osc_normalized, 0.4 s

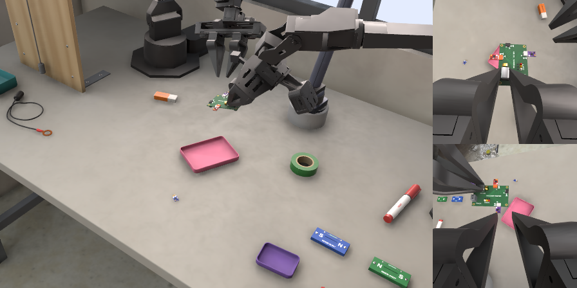R 244 -91 196, 53 36 -77, 28 -93 -23, 20. L 298 -16 183, 6 -49 -87, -98 -20 4, 11. Camera 884 423 669, -60 -49 -63, -66 75 6

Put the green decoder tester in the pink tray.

[0.023, -0.393, 0.034, -0.014, 0.013, 0.009, 0.40, 0.058, -0.106, -0.401, -0.113, 0.028, -0.466, 0.79]
